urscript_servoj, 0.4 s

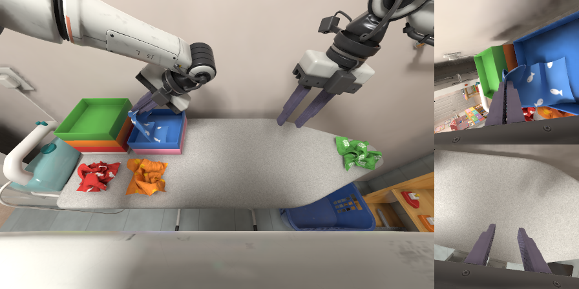R joints 101 54 -86 108 -74 92 -124, 430 -206 1050, 0 17 -99, 0 -99 -17, 45. L joints 115 9 -127 90 -89 109 -119, 489 245 1041, 11 81 -58, -8 -57 -82, 3. Torso joints 387. Base. Head 0 55. Camera 142 0 1345, 57 0 -82, 0 -100 0
servoj([1.7651, 0.9448, -1.5092, 1.8896, -1.2983, 1.5978, -2.1684]) # right
rq_move(165) # right
servoj([2.0046, 0.1484, -2.2109, 1.5728, -1.5467, 1.8952, -2.0816]) # left
rq_move(249) # left
set_torso([0.387])
set_base([0.000, 0.000, 0.0000])
set_head([0.0008, 0.9587])

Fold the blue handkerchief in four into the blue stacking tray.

servoj([1.9263, 0.0734, -2.2787, 1.4826, -1.5835, 1.9230, -2.0552]) # left
rq_move(255) # left
set_head([-0.0006, 0.9576])
